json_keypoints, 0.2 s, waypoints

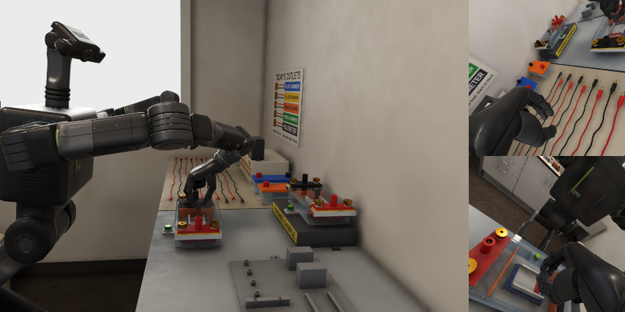R 439 -42 101, -8 2 -100, -99 6 8, 14, tips 15 33 123, 24 62 125, 6 62 125, -10 43 56, -22 42 51. L 409 427 193, 0 0 -100, -86 50 0, 16, tips 15 -31 125, 24 -62 126, 6 -62 125, -10 -41 66, -21 -39 59. Base. Camera 405 -1056 442, 13 97 -19, 99 -13 3
{"right": {"points": [448.7, -44.8, 220.3, 455.6, -43.1, 99.3, 421.8, -40.9, 102.2], "thumb": [14.8, 32.9, 123.4], "index": [23.5, 62.1, 124.9], "middle": [5.5, 61.8, 124.5], "ring": [-10.0, 43.3, 55.8], "little": [-22.0, 42.1, 50.6]}, "left": {"points": [408.7, 426.7, 312.5, 393.5, 436.1, 192.5, 424.3, 418.2, 192.5], "thumb": [15.2, -31.5, 124.6], "index": [23.5, -61.9, 125.7], "middle": [6.0, -62.4, 125.4], "ring": [-10.1, -40.5, 66.2], "little": [-21.1, -39.5, 59.3]}, "base": [0.0, 0.0, 0.000]}

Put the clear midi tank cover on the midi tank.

{"right": {"points": [438.6, -44.6, 209.1, 441.7, -42.4, 88.7, 421.8, -41.1, 89.9], "thumb": [18.4, 62.0, 110.3], "index": [21.0, 45.5, 118.4], "middle": [4.9, 47.0, 117.3], "ring": [-10.2, 42.7, 55.6], "little": [-21.5, 41.7, 50.9]}, "left": {"points": [408.5, 426.9, 312.8, 393.4, 436.0, 192.8, 424.1, 418.0, 192.8], "thumb": [15.4, -32.1, 124.5], "index": [23.5, -61.2, 125.6], "middle": [5.9, -61.8, 125.3], "ring": [-10.2, -40.7, 65.0], "little": [-21.2, -39.4, 59.1]}, "base": [-0.8, -0.5, 0.000]}
